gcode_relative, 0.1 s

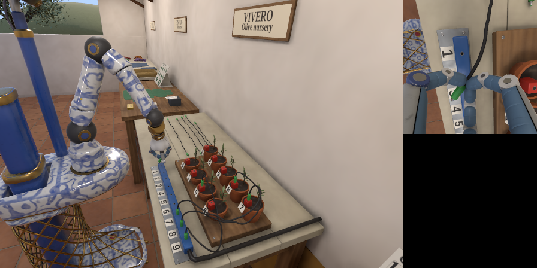R 381 -73 102, 16 19 -97, 76 -65 -1, 2, tips 0 -14 132, 1 2 132, -9 6 131. Base. Camera 143 -928 680, 41 79 -45, 89 -45 3

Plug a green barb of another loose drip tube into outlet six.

G91 G1 X-3.5 Y-26.2 Z1.7 A4.1 B-4.3 C-6.4 S0.0
M100 (thumb) 0.0 -1.1 1.2
M100 (index) 2.0 1.0 2.2
M100 (middle) -1.1 1.0 1.2
